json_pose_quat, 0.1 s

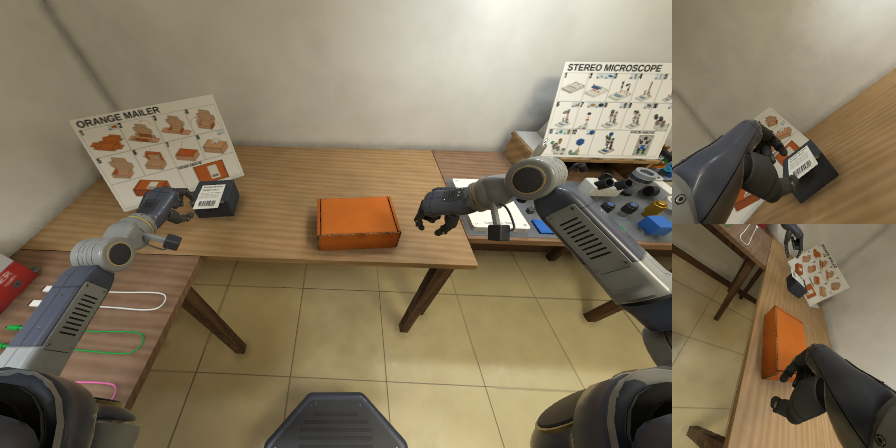R 496 -230 913, 16 -7 -99, 43 91 0, 13, tips 15 27 125, 15 66 125, 6 44 74, -10 40 66, -21 39 60. L 586 398 902, 64 -5 -77, -76 6 -64, 19, tips 15 -23 125, 15 -70 125, 6 -44 74, -10 -40 66, -21 -39 60. Base. Head 0 48. Camera 112 0 1360, 67 0 -75, 0 -100 0
{"right": {"position": [0.496, -0.230, 0.913], "rotation": [0.084, 0.217, 0.972, -0.019], "gripper": 0.013, "thumb": [0.015, 0.027, 0.125], "index": [0.015, 0.066, 0.125], "middle": [0.006, 0.044, 0.074], "ring": [-0.010, 0.040, 0.066], "little": [-0.021, 0.039, 0.060]}, "left": {"position": [0.586, 0.398, 0.902], "rotation": [0.232, -0.638, 0.690, -0.251], "gripper": 0.019, "thumb": [0.015, -0.023, 0.125], "index": [0.015, -0.070, 0.125], "middle": [0.006, -0.044, 0.074], "ring": [-0.010, -0.040, 0.066], "little": [-0.021, -0.039, 0.060]}, "base": [0.000, 0.000, 0.000], "head": [-0.001, 0.838]}

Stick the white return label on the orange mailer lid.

{"right": {"position": [0.495, -0.230, 0.913], "rotation": [0.085, 0.217, 0.972, -0.018], "thumb": [0.015, 0.027, 0.124]}, "left": {"position": [0.593, 0.399, 0.884], "rotation": [0.257, -0.654, 0.662, -0.260], "index": [0.015, -0.071, 0.125], "middle": [0.006, -0.044, 0.075], "ring": [-0.010, -0.040, 0.067]}, "head": [0.001, 0.839]}
